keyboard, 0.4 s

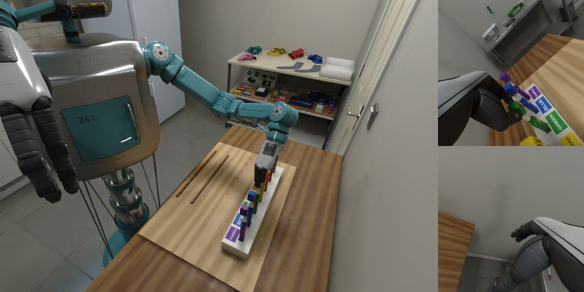R -189 177 207, 0 100 0, 58 0 -82, 96, tips 15 -12 123, 21 106 124, 4 106 125. L 147 527 510, -2 100 -5, 43 5 90, 2, tips 15 -36 123, 16 -62 125, 7 -45 63. Base. Camera 732, 2 61 80, 100 -3 0

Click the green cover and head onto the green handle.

L> f4 w1 x2
